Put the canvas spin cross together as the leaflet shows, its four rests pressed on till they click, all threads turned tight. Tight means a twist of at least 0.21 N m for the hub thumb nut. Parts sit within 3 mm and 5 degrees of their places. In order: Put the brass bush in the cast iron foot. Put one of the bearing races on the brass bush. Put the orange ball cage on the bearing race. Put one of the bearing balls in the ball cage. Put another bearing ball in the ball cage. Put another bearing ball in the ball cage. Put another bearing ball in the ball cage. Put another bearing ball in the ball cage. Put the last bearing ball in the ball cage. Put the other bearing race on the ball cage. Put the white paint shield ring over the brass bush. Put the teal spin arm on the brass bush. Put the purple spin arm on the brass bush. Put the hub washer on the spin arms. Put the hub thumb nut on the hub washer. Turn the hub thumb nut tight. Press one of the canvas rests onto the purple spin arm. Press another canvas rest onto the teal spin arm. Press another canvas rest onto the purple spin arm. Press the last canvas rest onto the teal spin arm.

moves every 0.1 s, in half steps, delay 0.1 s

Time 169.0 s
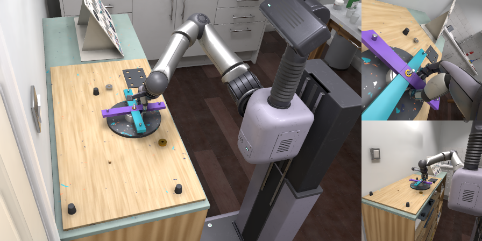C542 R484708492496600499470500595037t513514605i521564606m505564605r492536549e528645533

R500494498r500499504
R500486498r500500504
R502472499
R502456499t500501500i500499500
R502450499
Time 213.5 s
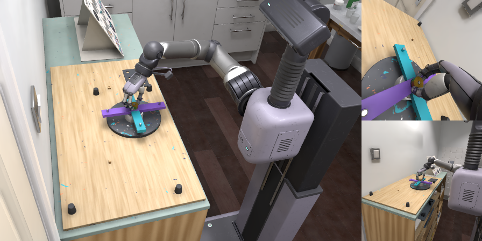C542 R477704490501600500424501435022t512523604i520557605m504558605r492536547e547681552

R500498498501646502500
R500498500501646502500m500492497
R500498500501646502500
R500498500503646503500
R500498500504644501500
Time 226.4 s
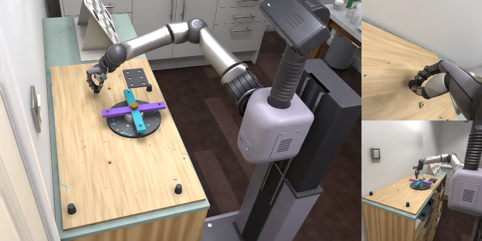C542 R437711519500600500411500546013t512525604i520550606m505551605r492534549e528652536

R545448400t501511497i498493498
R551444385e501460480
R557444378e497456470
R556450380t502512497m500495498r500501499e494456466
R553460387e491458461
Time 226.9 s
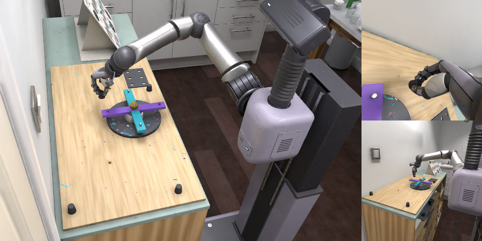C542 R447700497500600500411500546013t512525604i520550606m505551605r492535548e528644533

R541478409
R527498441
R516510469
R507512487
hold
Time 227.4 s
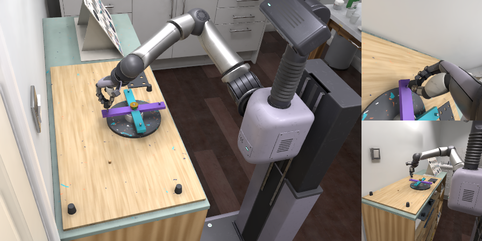C542 R454697482500600500411500546013t512525604i520550606m505551605r492536547e526638526

hold
hold
hold
R503502497501500504500t502517494i498490496m499493497
R503506495500500506500t503522492i498487495m499490496
R505510495500500506500m499490495
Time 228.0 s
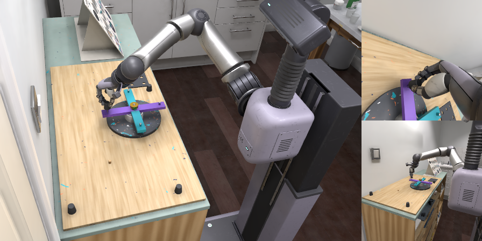C542 R454699482499600500411499546012t512525604i520550606m505551605r492536547e526638526

R503514497501500504500t503523491i498487495m500490495
R502518499
R500520500
R500522500
R502524500
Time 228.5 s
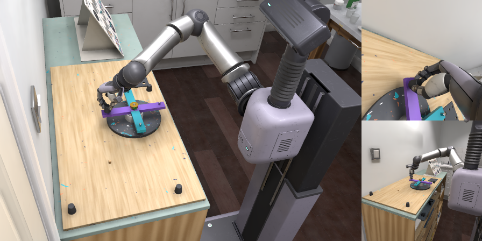C542 R454702482497600501411497546012t512526604i520549606m505551605r492536547e526638526

R502524499
R502524499
R502524499
hold
R502514500
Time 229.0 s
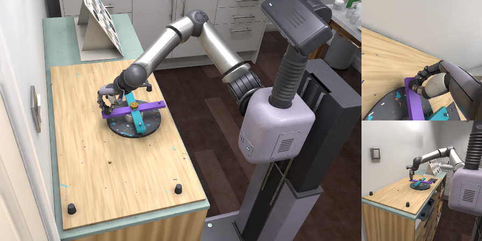C542 R454704482495600500411495546012t512526604i520550606m505551605r492536547e525639526

R502504500
R500496502
R500490500
R502486500
R502486499
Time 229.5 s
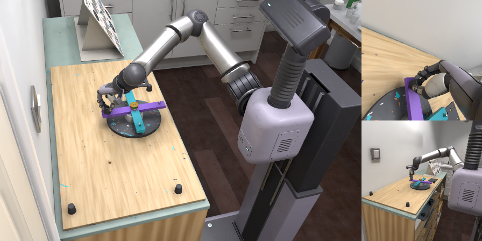C542 R454703482497600501411497546012t512526604i520550606m505551605r492536547e525639526

hold
R500494498
hold
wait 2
R500500498
R500504498t502517495i498490497m500491497
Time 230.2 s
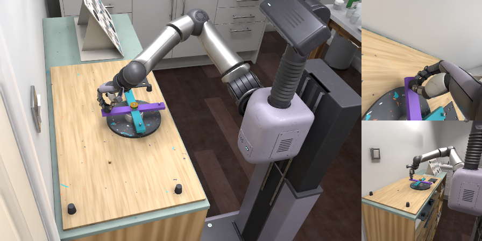C542 R454702482496600501411497546012t512526604i520550606m505551605r492536547e526638526

Rt501506499i499497499m500497499
Rt500499500i500501500m500501500
Rt500498500i500502500m500503500
Rt500497500i500503500m500504500
Rt500497500i500504500m500504500
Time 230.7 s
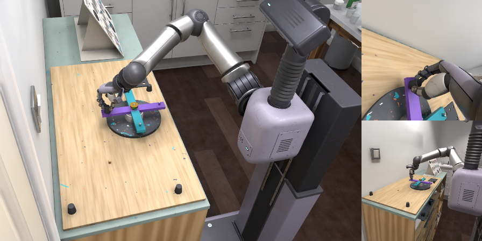C542 R454703482496600501411497546016t512523604i521552606m505553605r492536547e526638526

Rt501494500i500510500m500507500r500499504
Rt501496500i500508499
Ri499505499r500499505
Rr500499505
R503492497t500499500
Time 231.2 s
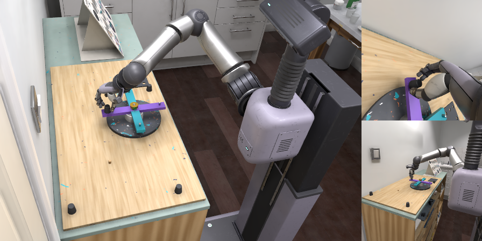C542 R454703482497600501411497546029t512519604i520561605m505561605r492534552e526638526

R503482497
R501474488r500500501
R498474475e495492486
R497480456500488500500r500500501
R495490439500472498500
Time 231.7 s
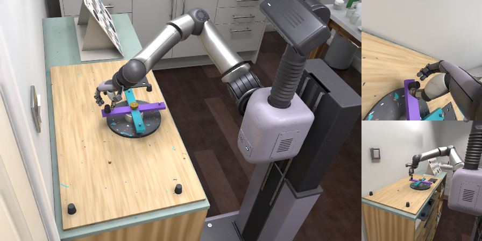C542 R454699480496600501411497545030t512518604i520561605m505561605r492534555e526637525

R492500416500454498500
R490508392502440499500
R486514373502434500500e463506450
R485518360500432500500
R484520358498432500500
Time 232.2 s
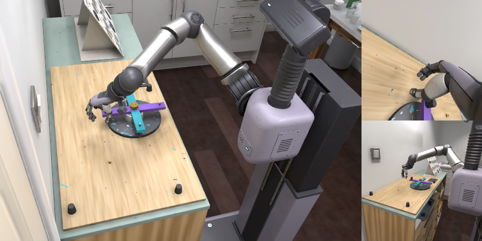C542 R451700460497600501401497510030t512518604i520561605m505561605r492534556e521636517

R484518356498430500500
R486518356500430500500
R486518356500430500500e453538422
R486520356500432500500e454552421
R484520358500432498500
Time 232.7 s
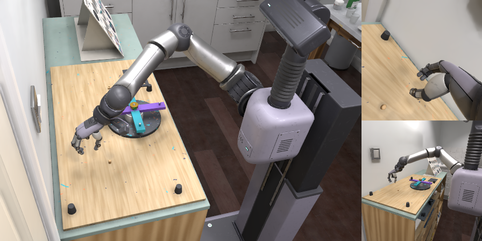C542 R448704430498600500408499461030t512518604i520561605m505561605r492534556e512640501

R484520358500432498500
R484518356500430500500
R486518365498434500500
R487516377498442500500
R491514405498454500500
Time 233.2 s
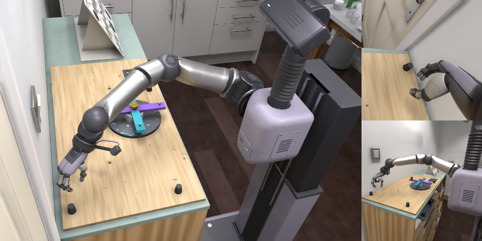C542 R444708400500600501438501422030t512518604i520561605m505561605r492534556e504655480

R495510435498468500500
R501506461498480501500
R501502480
hold
R501498496500498500500
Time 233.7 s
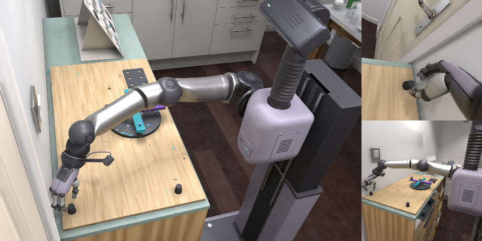C542 R443710389500600500454500411030t512518604i520561605m505561605r492534556e505666462

hold
R502498499
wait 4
R502498500
R501498502
hold
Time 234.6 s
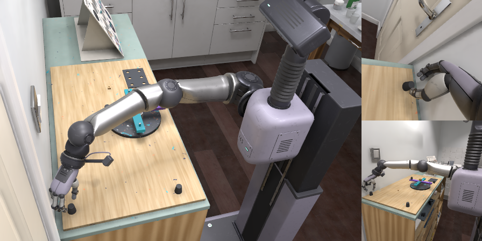C542 R443710388500600500455500411030t512518604i520561605m505561605r492534556e506666461

hold
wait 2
R504504499
R508510500
R508518500
R508524502t500504500i500497500m500495500
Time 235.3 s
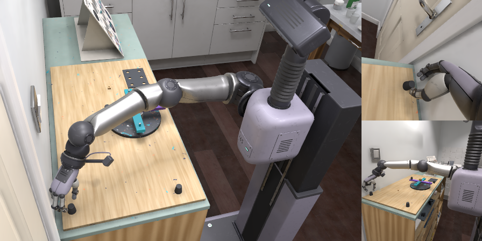C542 R443711389500600500455500411030t512518604i520561605m505561605r492534556e505666462

R506524501t500505500i500496500
R504520501t500505500i500496500m500495500
R502512500t500504500i500496500m500494500
R502506499t500504500i500496500m500495500
Rt500504500i500496500m500494500
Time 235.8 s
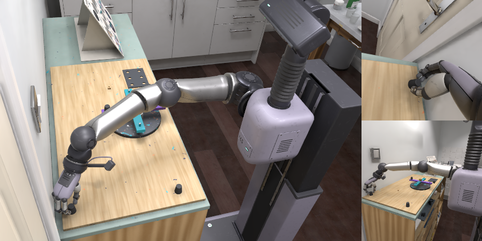C542 R444716389500600500455500411020t513523604i520556605m505555606r492534556e505668463

Rt500502500i500496500
Rt500499500i500496500m500500499
Ri500495500
Rt501506499i500499500m500496499
Rt501511498i500498499m500494499r500500498
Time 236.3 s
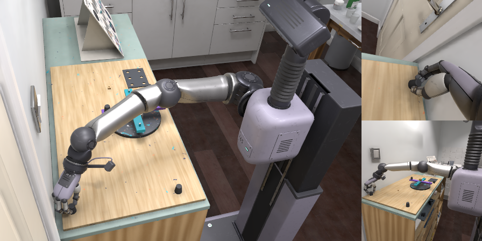C542 R444716389500600500454500411016t512523605i520551606m505552605r492534556e505668463

Rt501510498i500499499m500495499
Ri499498499r500500497
R502494500t501509498i499497499m499495498
R505484503t501510497r500500498
R508474510r500500498
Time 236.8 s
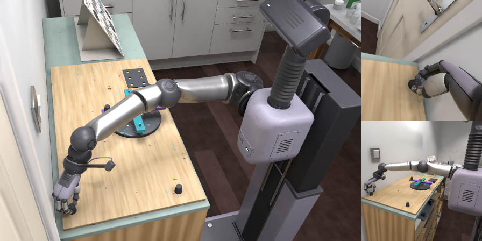C542 R444716389500600500455500411014t513525605i520552605m505551606r492534552e505668463

R514470520m500494498r500500498
R519470533500488500500t500508498r500500498e488482555
R525472547500470500500e486492566
R537472569500452500500r500500498
R553470595500436500500
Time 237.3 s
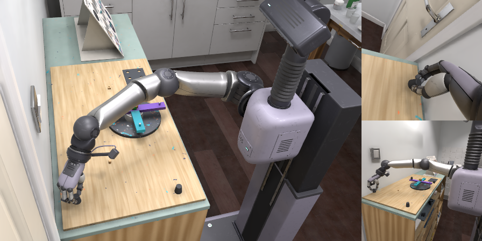C542 R447710395500600500463500407013t513525605i520552605m505550606r492534550e503664472

R564468617500428500500t500510497i499496499m500494497r500501498
R569466628500424500500t500512497m500493497
R571466631500422498500t500512496i499495498
R571466629500422498500r499501499e517508599
R571468629500422498500m499493496e518510587
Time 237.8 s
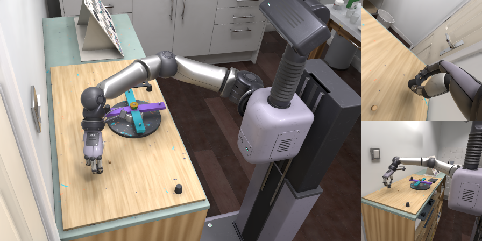C542 R460704420499600500514500401013t513525605i519552605m506550606r492535548e502663496

R571468629502424499500r500501499e523510582
R571468631502424499500
R571468631502422499500
R570470626500422498500
R566474617500422498500
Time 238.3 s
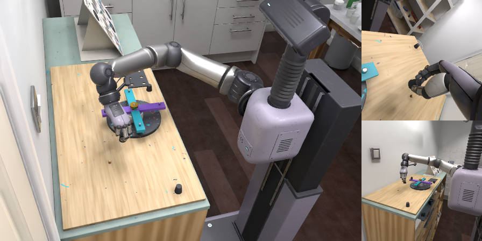C542 R474698447499600500565501424013t512525604i519552605m505550605r492536547e507665514

R554482598500434498500
R540492572502452499500
R527502548502470499500
R519514531
R512516517t500508498i500498499m500494497
